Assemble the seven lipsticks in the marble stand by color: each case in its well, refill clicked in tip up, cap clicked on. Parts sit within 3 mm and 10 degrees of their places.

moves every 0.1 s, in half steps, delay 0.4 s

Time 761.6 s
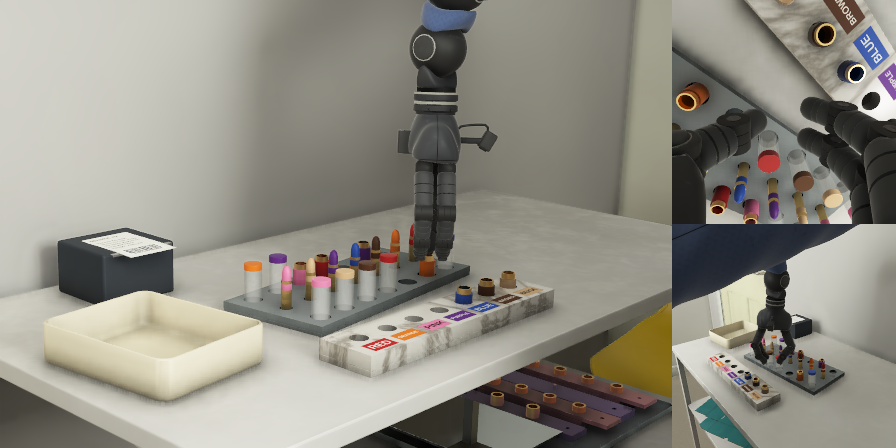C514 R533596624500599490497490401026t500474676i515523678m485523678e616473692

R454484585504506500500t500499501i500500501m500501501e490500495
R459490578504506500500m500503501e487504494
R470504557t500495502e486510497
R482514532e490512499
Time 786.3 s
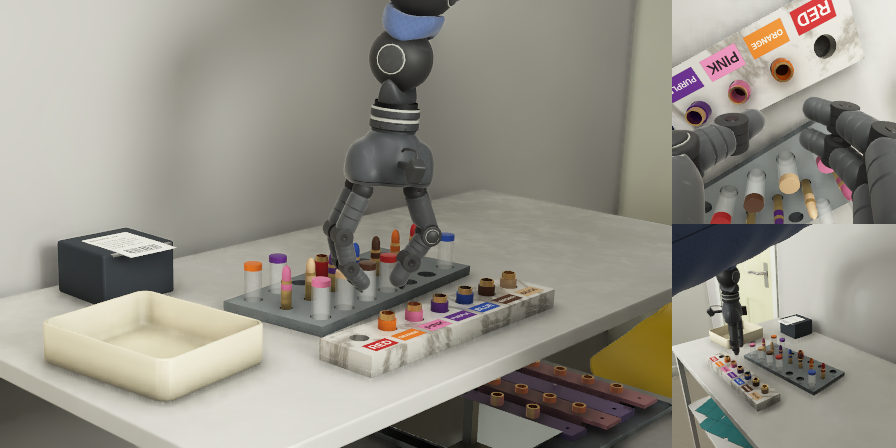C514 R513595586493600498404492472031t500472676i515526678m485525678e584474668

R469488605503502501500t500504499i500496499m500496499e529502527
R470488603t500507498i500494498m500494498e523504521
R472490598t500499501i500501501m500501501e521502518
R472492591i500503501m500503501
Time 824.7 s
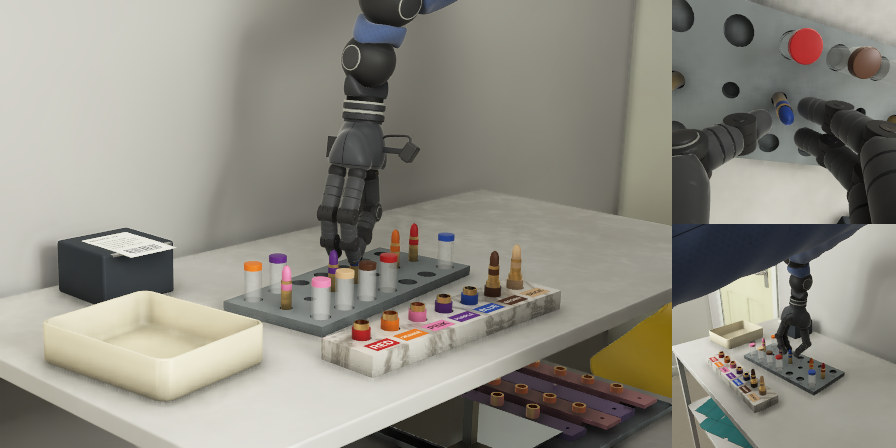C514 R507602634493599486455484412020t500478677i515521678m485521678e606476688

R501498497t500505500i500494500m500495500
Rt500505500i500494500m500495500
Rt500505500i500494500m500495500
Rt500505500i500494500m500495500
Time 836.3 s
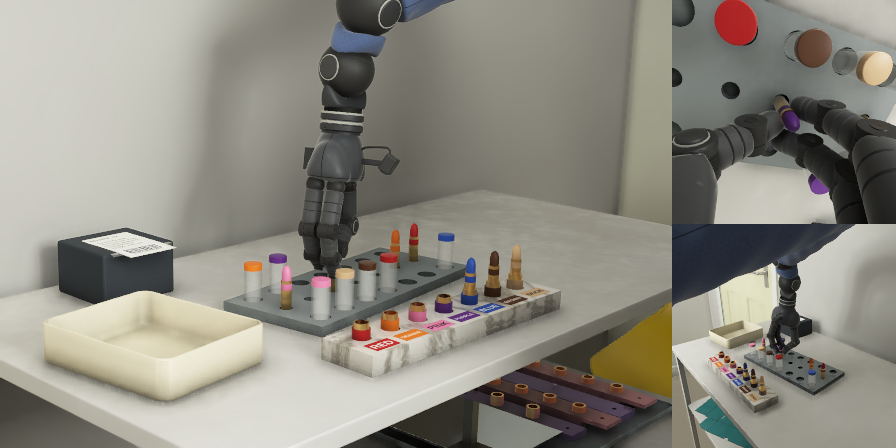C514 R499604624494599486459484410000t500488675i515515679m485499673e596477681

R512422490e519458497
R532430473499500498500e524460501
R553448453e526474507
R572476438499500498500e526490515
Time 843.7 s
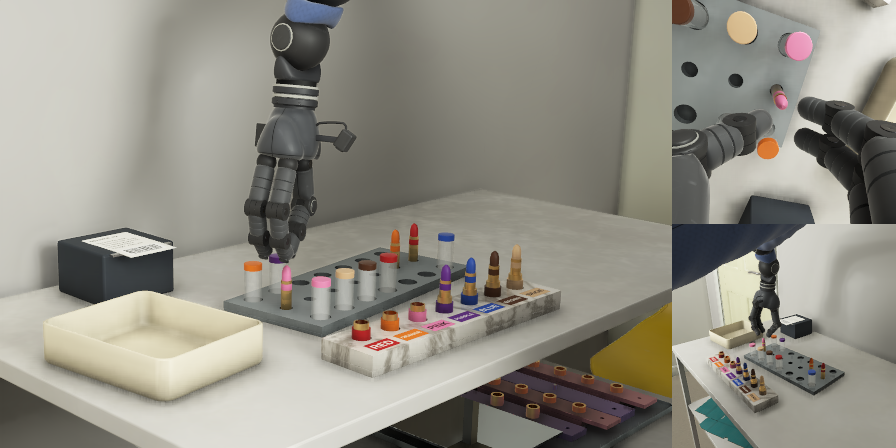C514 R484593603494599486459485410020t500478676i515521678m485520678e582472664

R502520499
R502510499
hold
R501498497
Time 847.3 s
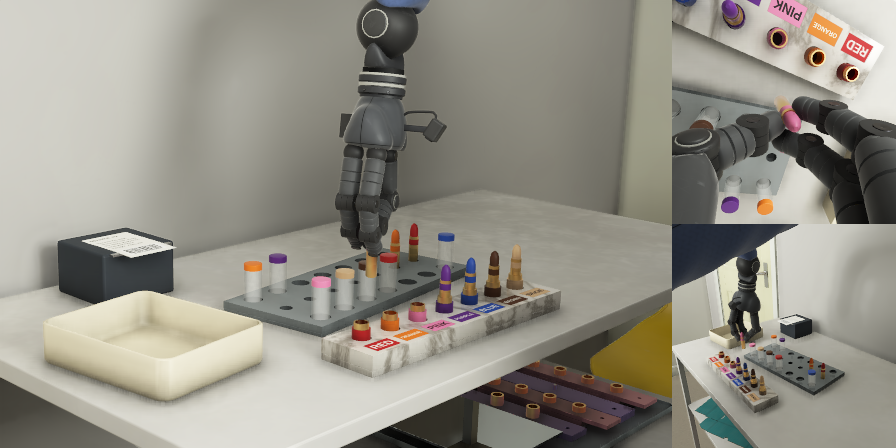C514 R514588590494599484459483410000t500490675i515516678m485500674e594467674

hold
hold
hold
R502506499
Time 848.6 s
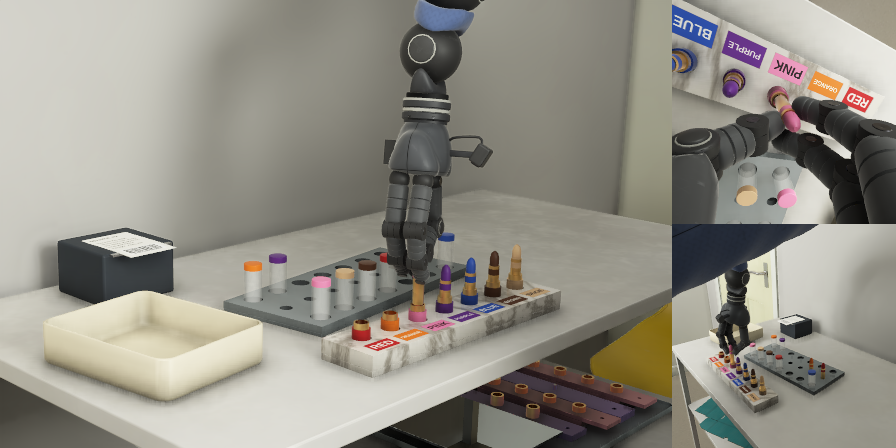C514 R526594585495598483459482411000t500490675i515516678m485500674e595471677

R502518499e496510500
R501514497
R501512497
R501514497
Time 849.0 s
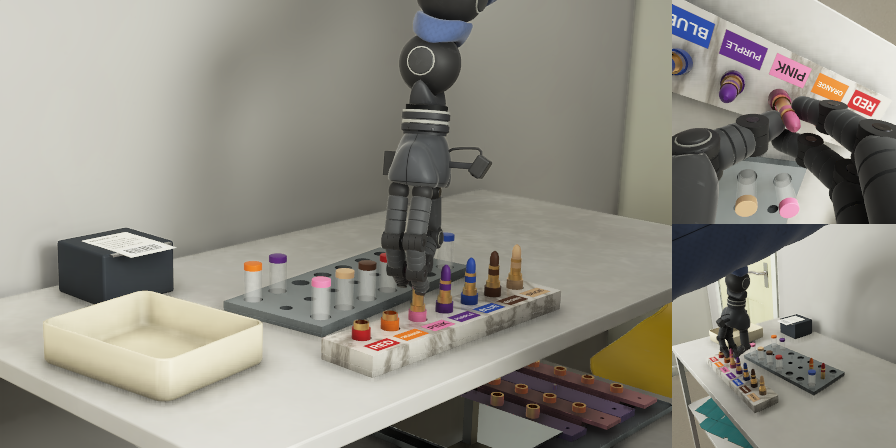C514 R525598585495598483459482411000t500489675i515516678m485500674e594474677

hold
hold
R501506497t500522488i500478491
R501502497
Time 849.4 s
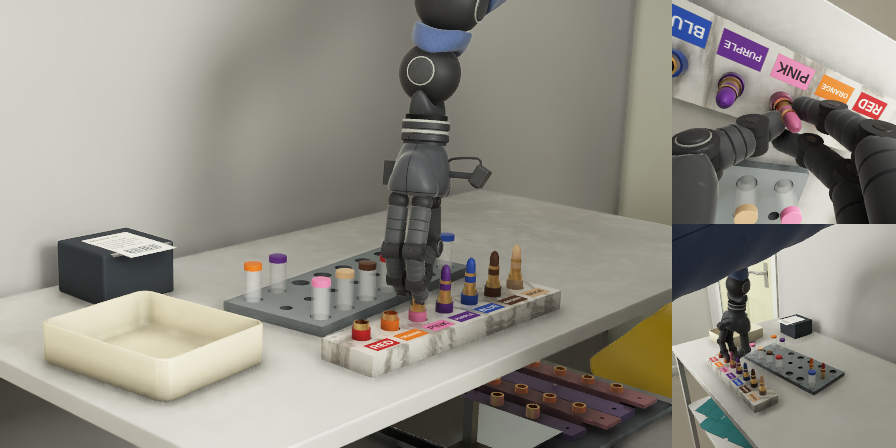C514 R526601585495598483459482411000t500490675i515516678m485500674e593475677

R501498497
R501492497
R502488496
R502486496
hold
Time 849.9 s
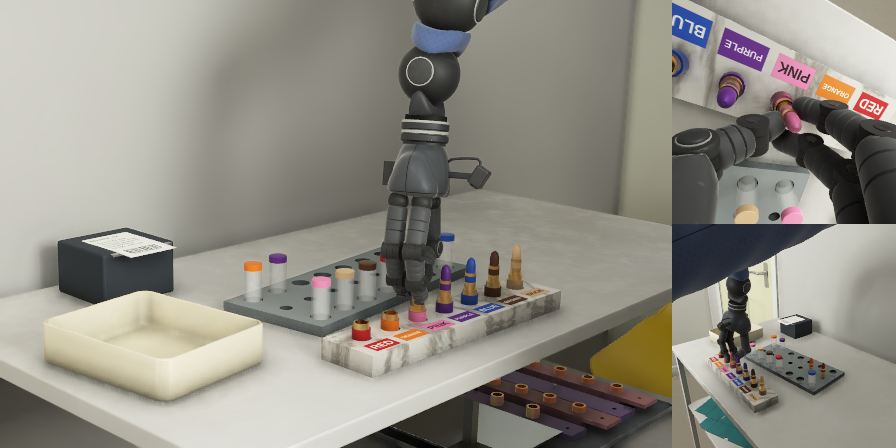C514 R525601585495598483459482411000t500490675i515516678m485500674e593475677

R501494497
hold
hold
R501504497t500517492i500482493m500493497
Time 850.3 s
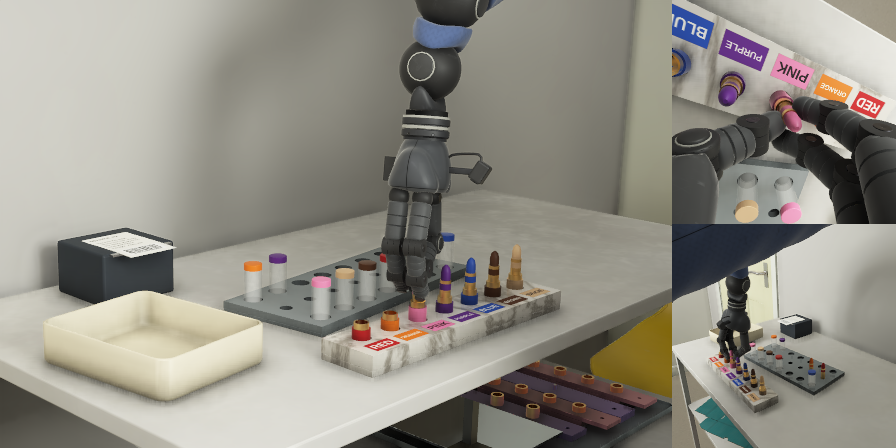C514 R526599585495598483459482411000t500490675i515516678m485500674e594474677

R501510497t500506498i500494498m500498499
R501510497t500499500i500501500m500501500
R501504497t500498500i500502500m500502500
Rt500497500i500503500m500503500
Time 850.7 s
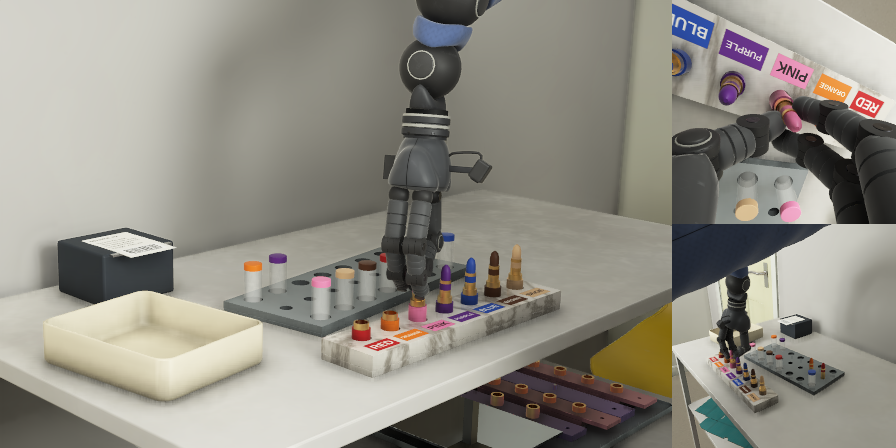C514 R526599585495598483459482411000t500490675i515516678m485500674e594474677

R501498497t500496500i500504500m500504500
R501484497t500491500i500506499m500514502
R500464500t500492501i500503500m500515503
R500446512i500499500m500513503e525468506
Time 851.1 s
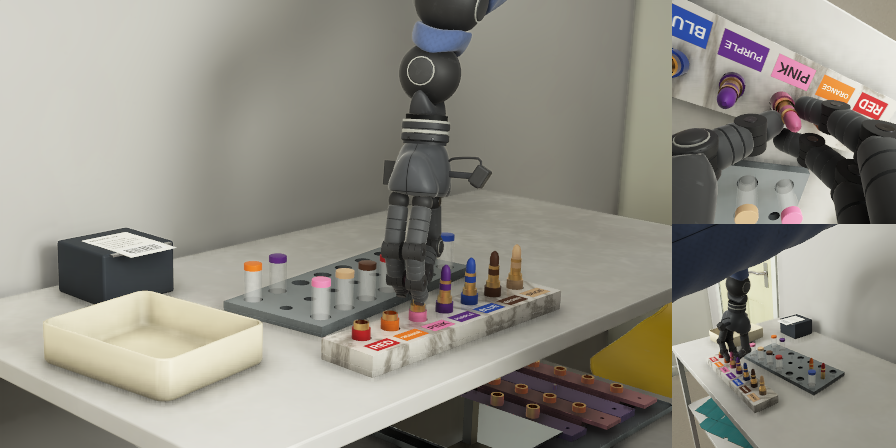C514 R526601585495598483459482411000t500488675i515519679m485502674e594475678

R500440531m500507502e536462513
R498450560500498500500e549474526
R495468586m500502501e556486536
R495486598503496501500e552500538
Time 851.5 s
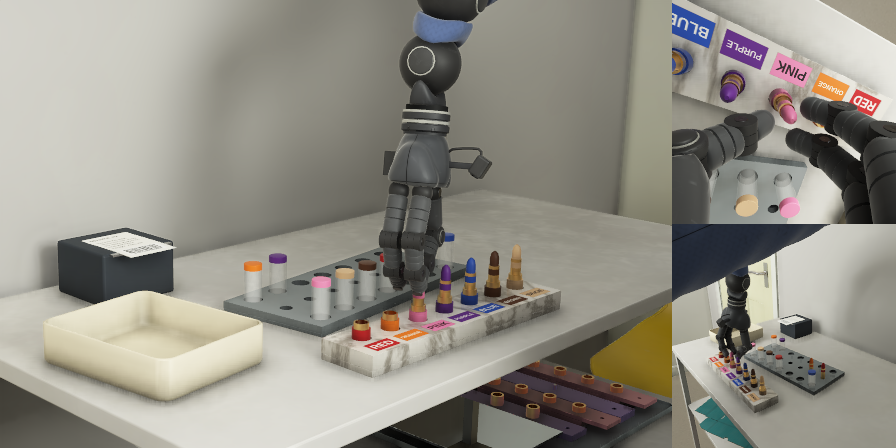C514 R525596585495598483459482411017t500479676i515523678m485515676e595474678

R494494600503496501500e549504537
R494500600503496501500m500501500e547506534
R493498601503496501500e545506531
R495500602503496501500e543506527
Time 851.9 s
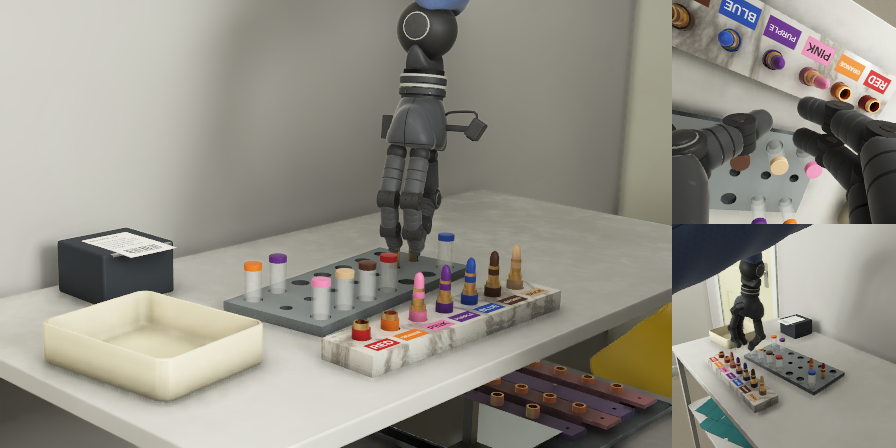C514 R525587600495598483460482410019t500478676i515521678m485519678e605467682

R496500599503496501500e539506525
R495500602504496502500e538504523
R496502599504496502500
R495506593503496501500
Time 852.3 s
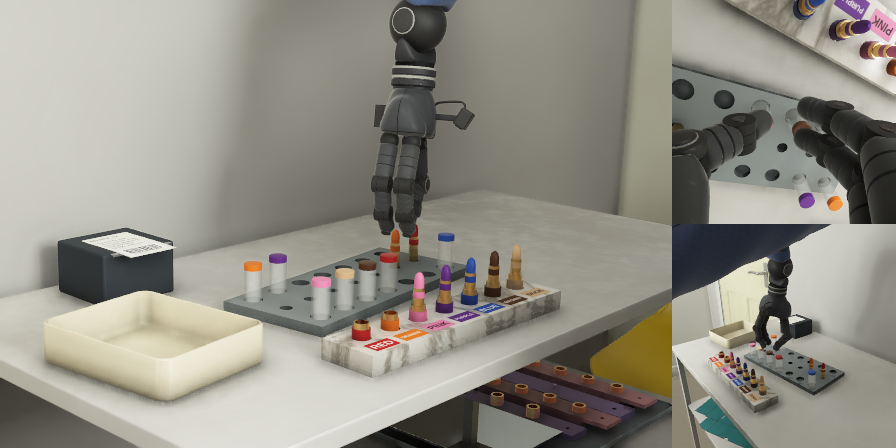C514 R524588622495598483463483409020t500478676i515521678m485520678e615468690

R495510583503498501500
R497516559503498501500
R500518531
R500512512
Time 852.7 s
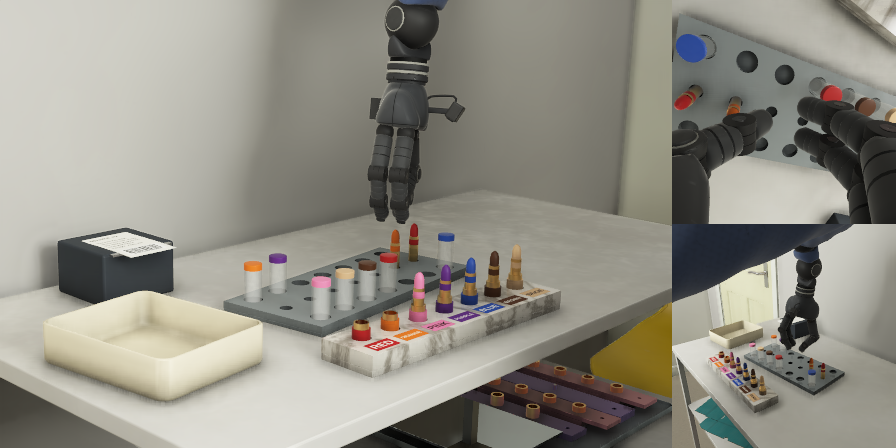C514 R523589643495599484466483407020t500478676i515521678m485521678e624468695

hold
hold
hold
R501508497e494502499
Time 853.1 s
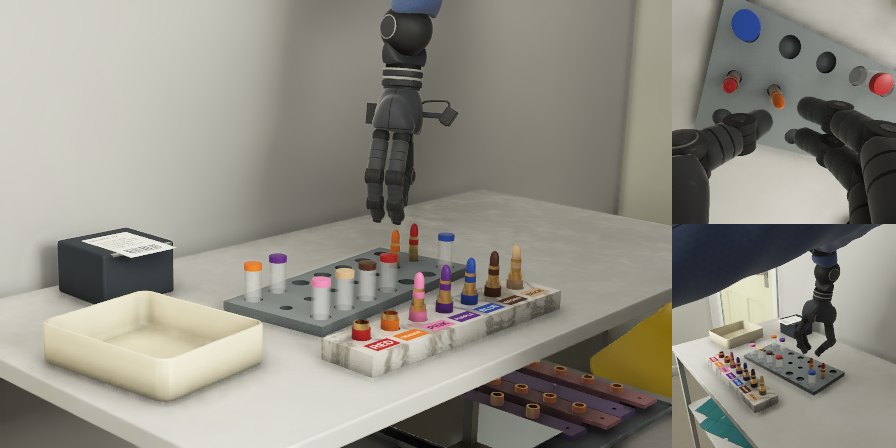C514 R523593655495599484467484407020t500478676i515521678m485521678e627471697

R501518497
R501530497
R501536497
R502536499
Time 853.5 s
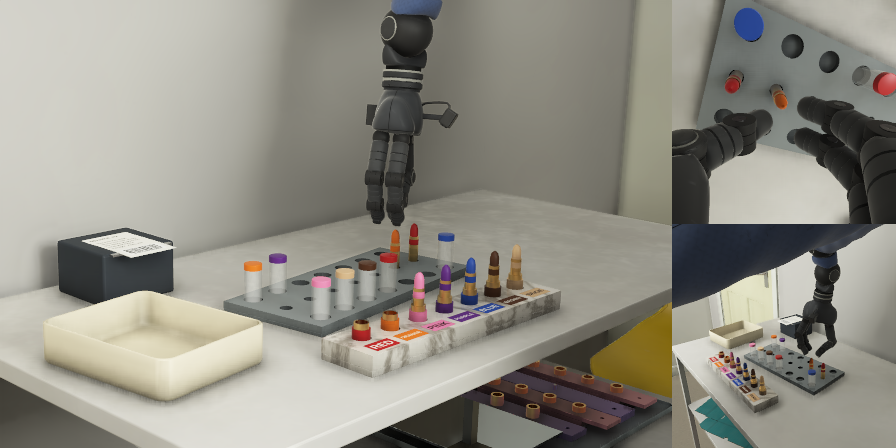C514 R523593655495599485467484407020t500478676i515521678m485521678e627472697

R501528497
R501518497
R501510497
hold
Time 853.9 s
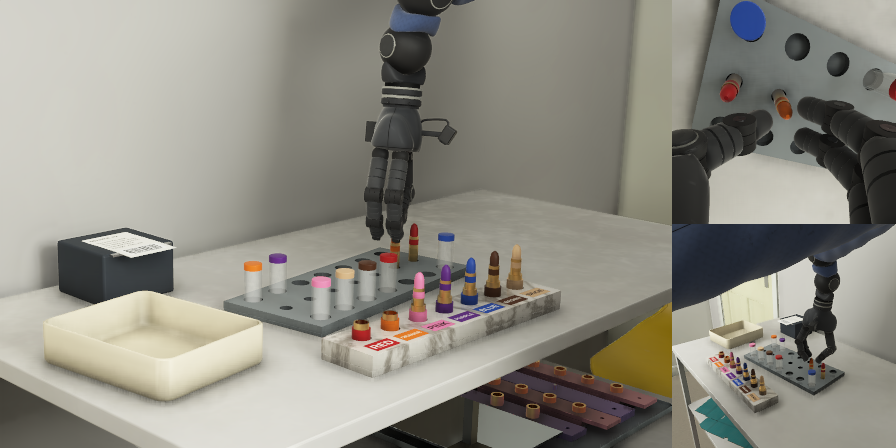C514 R523600655495599485467484407020t500478676i515521678m485521678e625474698

hold
Rt500503500i500495500m500496500
Rt500504500m500495500
R501498497i500495500m500495500
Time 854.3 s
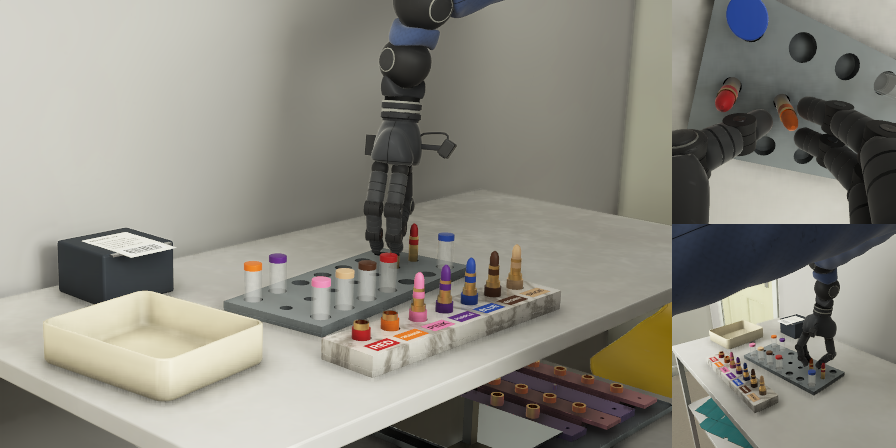C514 R523604655495599485467484407020t500478676i515521678m485521678e624477698

Rt500504501i500494500m500495500
Rt500504501i500495500m500495500
Rt500504500i500494500m500495500
Rt500499499i500499499m500495500
Rt500499499m500495500
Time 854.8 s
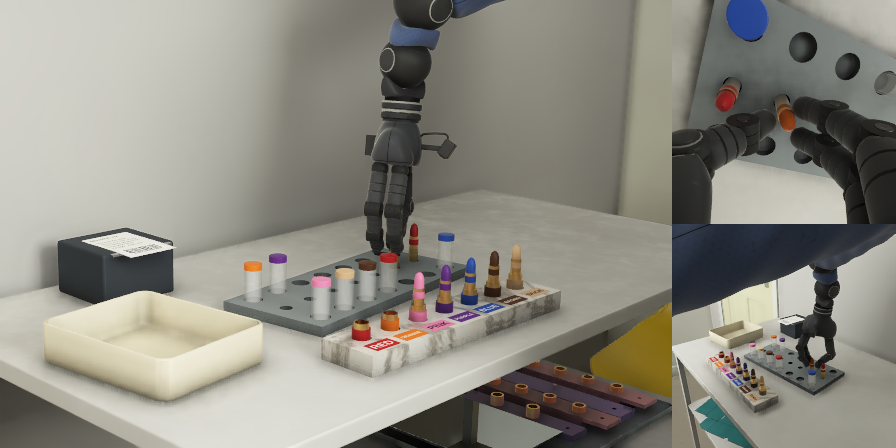C514 R523604655495599485467484407012t500482676i515516678m485516678e624477698

Rt500507498i500494498m500497499
Rt500518493i500486495m500491495
Rt500526488i500479491m500485491
Rt500525487i500475489m500485492
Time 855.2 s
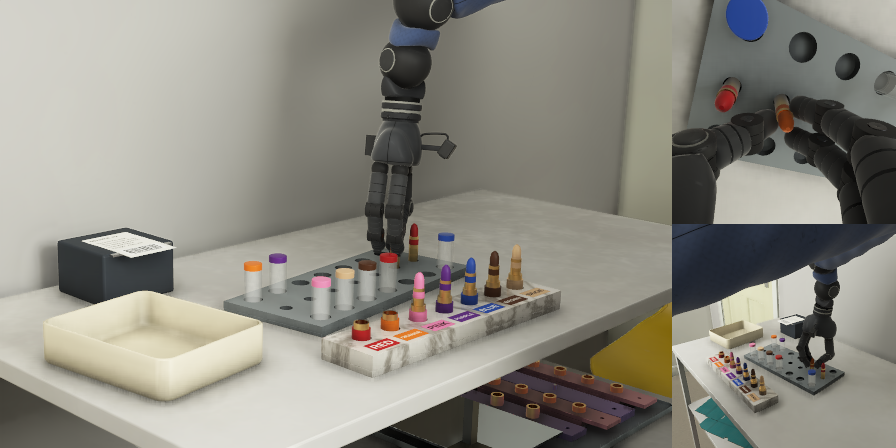C514 R523604655495599485467484407006t500484677i515514679m485511678e624477698

Ri500474488
Rt500522489
Ri500473488
hold
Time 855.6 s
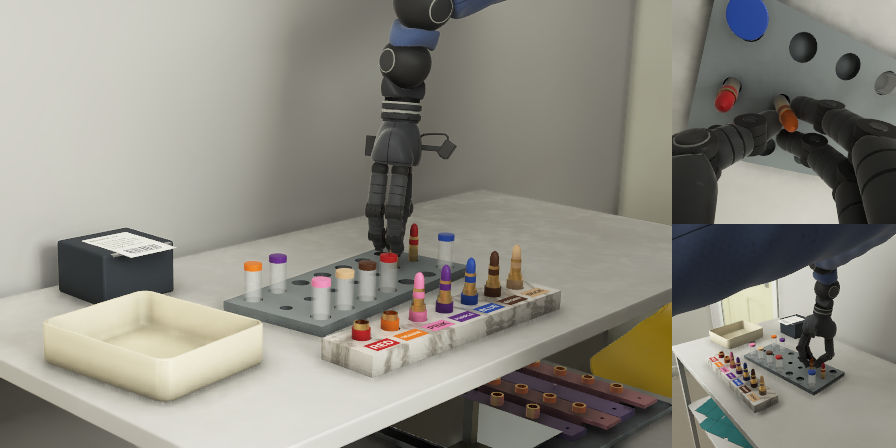C514 R523604655495599485467484407000t500488675i515515679m485502674e624477698

R501494497
R501480497
R501460497e507480496
R500436493e509466492
R501420483e510460489
R500426458
R496446429
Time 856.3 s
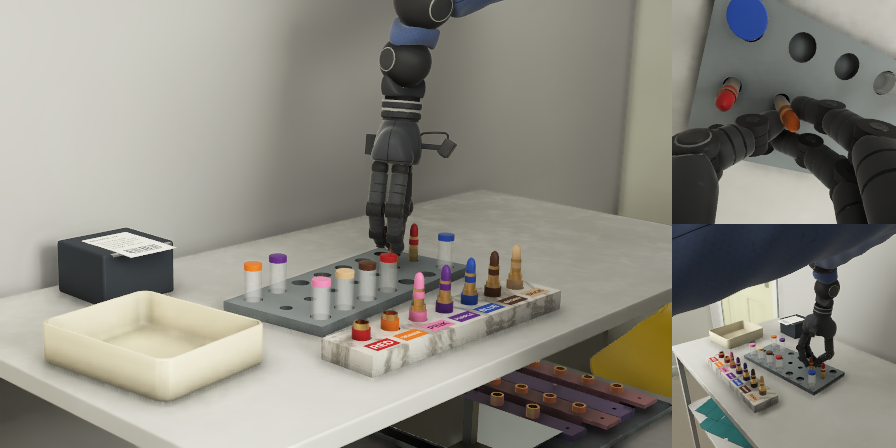C514 R523603655495599485467484407000t500489675i515515679m485499673e624477698

R492472408499500498500
R491488395i500472487m500492496e455494474
R493498391499500498500e451496471
R495502390499500498500e449502471
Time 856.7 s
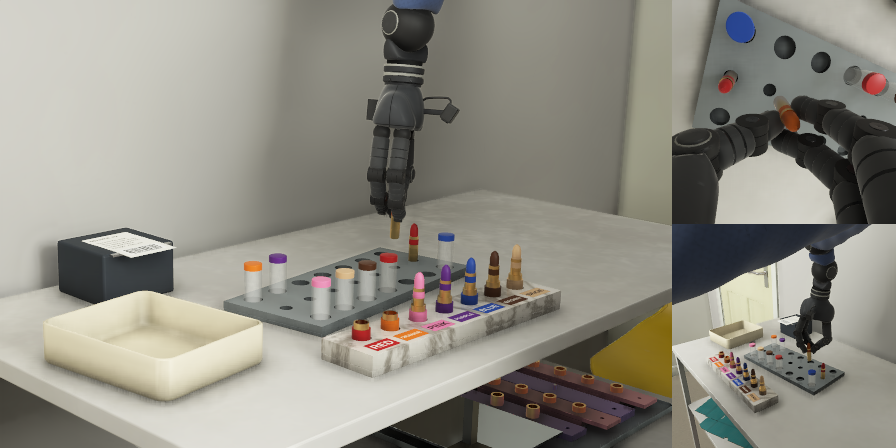C514 R522589651494599485467484407000t500489675i515515679m485499673e627469696

R495504390e447508472
R495504390497500499500e445508468
R493504391497500499500e444508467
R493504391497500499500e443508462
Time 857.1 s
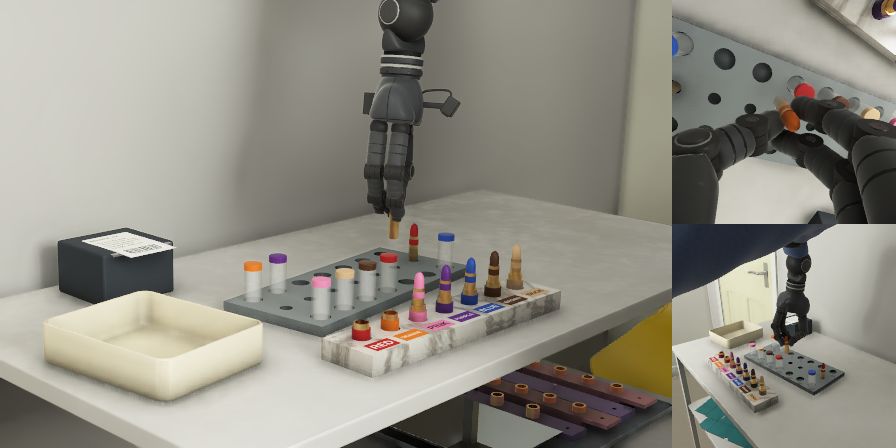C514 R520586631495599485467484407000t500489675i515515679m485499673e618466690

R493506391e441510459
R496504392497500499500e442510456
R496504396e444510455
R494504404e447512457
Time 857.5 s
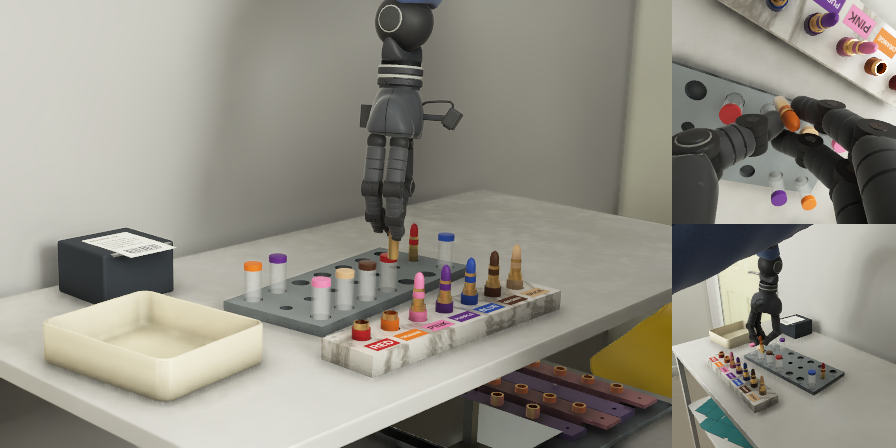C514 R519587608496599484467484407000t500489675i515515679m485499673e606466683

R496510429e459516469
R498514456e475516483
R500510481
Rt500521490i500471486
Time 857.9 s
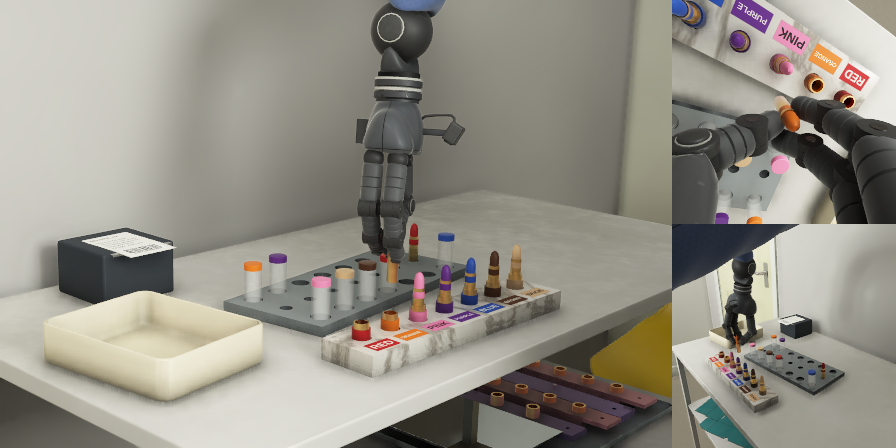C514 R517588586496599483466483407000t500489675i515515679m485499673e593467673

hold
hold
R501506497
R500512496
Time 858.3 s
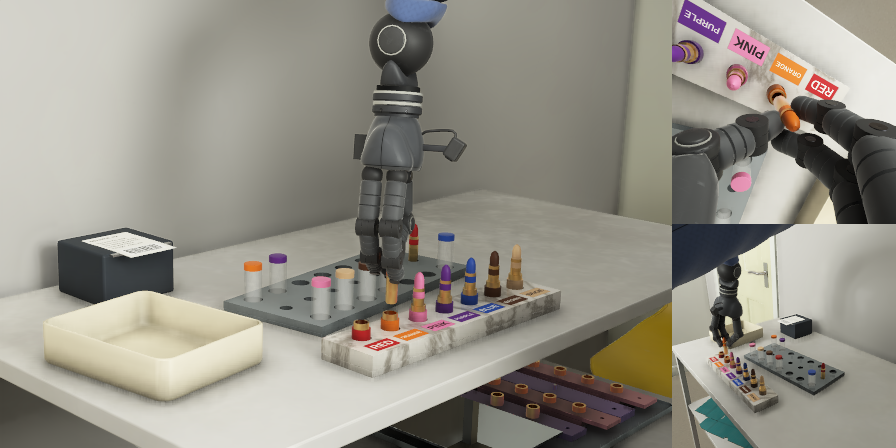C514 R516591575496599483467483407000t500489675i515515679m485499673e587469668

R501512497
R501508497
R502508499
R501512497
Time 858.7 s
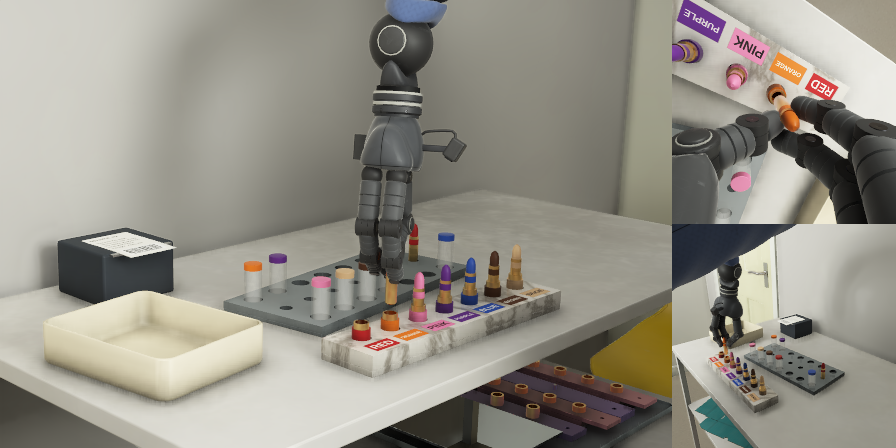C514 R516591575496598483467483407000t500489676i515515679m485499673e586469668

R501514497
R501518497
R501518497
R501518497
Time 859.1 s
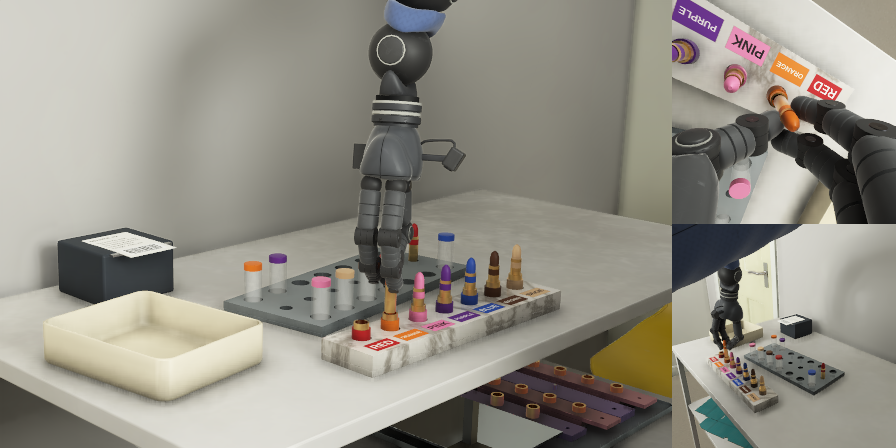C514 R516594575496598483467483407000t500489676i515515679m485499673e586471668

R501516497
R502516499e496510500
R502512499
R502512496
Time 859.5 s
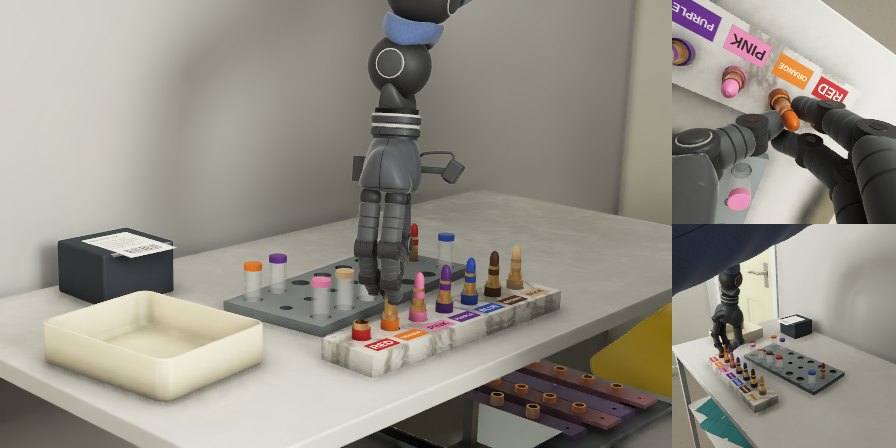C514 R516598575496598483467483407000t500489676i515515679m485499673e584474668

R501514497
R501512497t500520490i500470485
R502506499t500523487i500474489
R502500496
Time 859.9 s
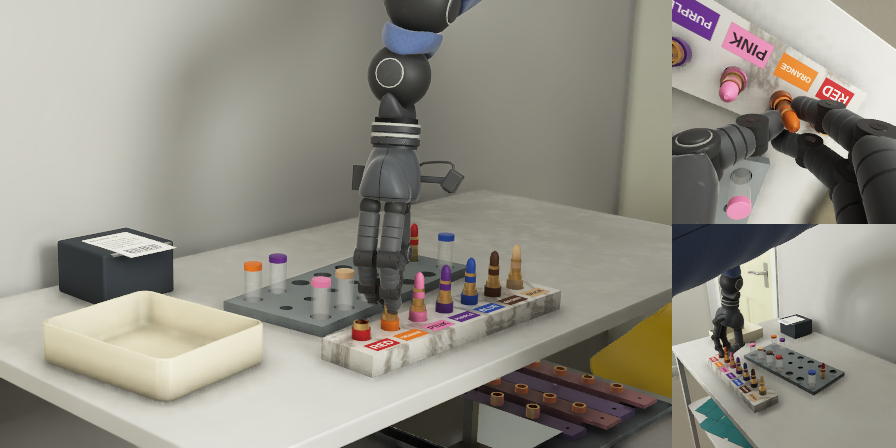C514 R516600576496598483467482407000t500489676i515515679m485499673e584475668

R502496496
R501492497
R501488497
R501486497
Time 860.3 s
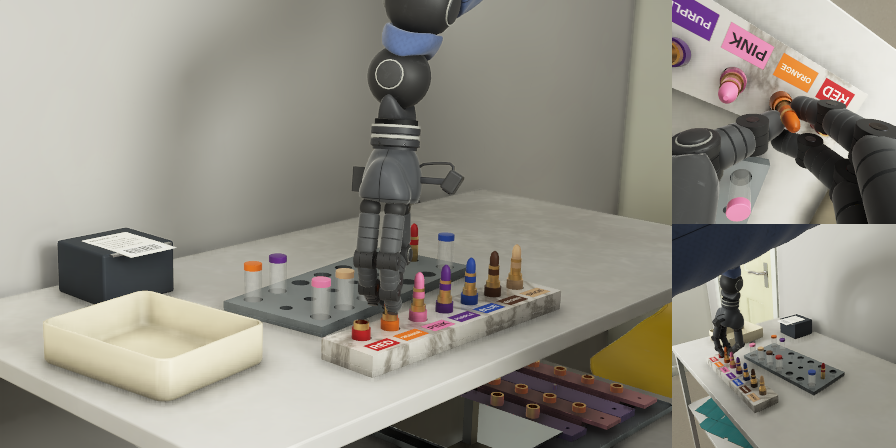C514 R516601576496598483467482407000t500489675i515515679m485499673e584475668

R501488497
R501494497
hold
hold
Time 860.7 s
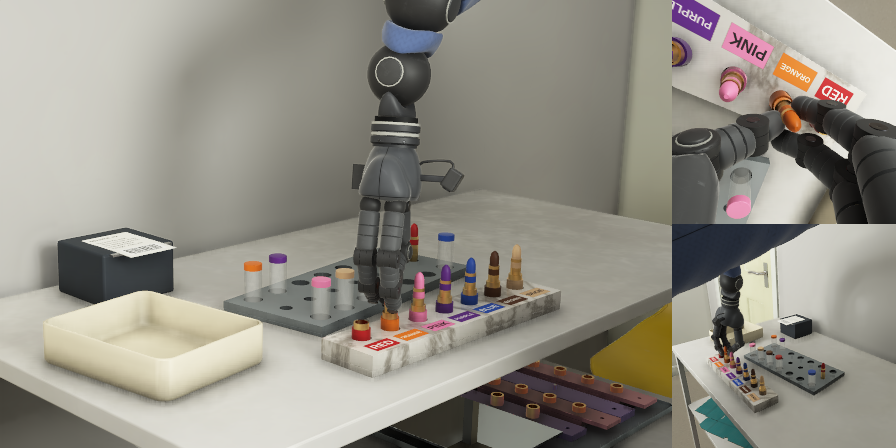C514 R516600576496598483467482407000t500490675i515515679m485499673e584475668

hold
R501506497t500512495i500486495m500496498
R501514497t500501500i500499500m500499500
R502514499t500499500i500501500m500501500
R502506499t500498500i500502500m500503500
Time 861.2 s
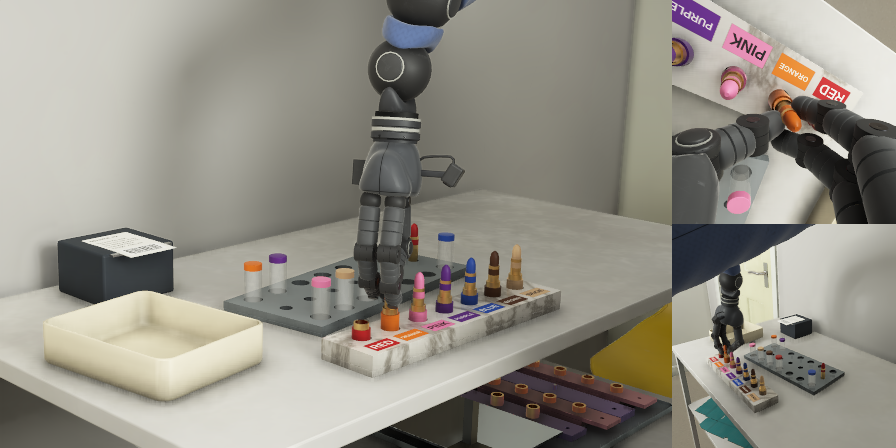C514 R516599575496598483467482407000t500490675i515515679m485499673e584474668

Rt500496499i500503499m500504499
R500500496t500491500i500506499m500512502
R500480496t500489500i500505498m500515503e503488498
R502458499t500494501i500502499m500514504e513474501
